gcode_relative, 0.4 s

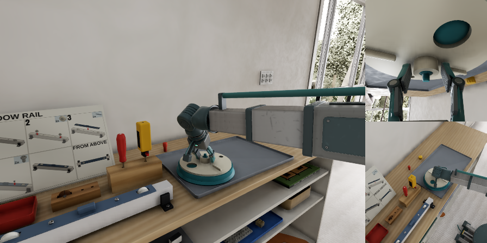R 748 11 61, 23 -48 -85, 90 44 0, 52. Base. Camera 191 469 397, 82 -52 -25, -54 -84 -1

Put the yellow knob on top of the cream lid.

G91 G1 X14.0 Y-7.0 Z33.9 A0.3 B2.9 C4.8 S52.0
